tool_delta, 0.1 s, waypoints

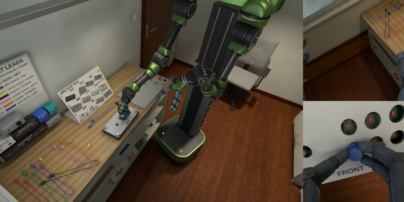R -142 1115 889, 2 100 8, 59 -8 80, 13, tips 0 -14 145, 12 16 146, -12 17 146. L 109 662 632, -61 53 -59, -49 34 81, 126, tips 0 75 145, 12 -75 147, -12 -74 146. Base. Camera 1184, 5 72 70, 100 -7 0

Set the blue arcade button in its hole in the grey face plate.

R500500507502500500488t500508497i500490496m500491497 L500500501499500500500t500499500i500500500m500500500 B500500500
